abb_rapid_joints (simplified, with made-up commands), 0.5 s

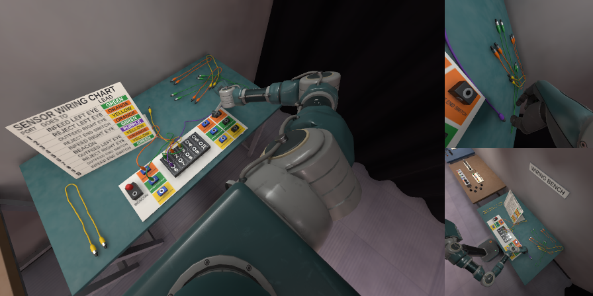R joints 32 68 -62 90 1 -50 52, 534 -501 98, 8 -62 -78, 99 -1 12, 12, tips 14 28 125, 15 66 126, 6 43 75, -10 40 66, -21 39 60. Torso joints 880. Base. Head -44 64. Camera 97 -50 720, 32 -30 -90, -70 -72 0
MoveAbsJ [31.6,68.0,-62.4,89.8,1.3,-50.3,51.9], v10, fine, tool0;
g_MoveTo 11.5;
Set_thumb [14.3,27.8,124.5];
Set_index [15.3,65.6,125.5];
Set_middle [6.3,43.0,74.5];
Set_ring [-10.0,40.3,66.1];
Set_little [-21.0,39.0,59.7];
Set_torso [879.7];
Set_base [0.0,0.0,0.0];
Set_head [-44.1,63.9];

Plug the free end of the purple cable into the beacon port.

MoveAbsJ [36.7,59.5,-65.8,67.0,2.6,-46.2,42.9], v200, fine, tool0;
g_MoveTo 11.1;
Set_thumb [14.2,27.6,124.5];
Set_index [15.7,65.9,125.5];
Set_middle [6.2,43.1,74.7];
Set_ring [-10.1,40.5,65.4];
Set_little [-20.6,39.1,59.9];
Set_head [-44.0,63.8];
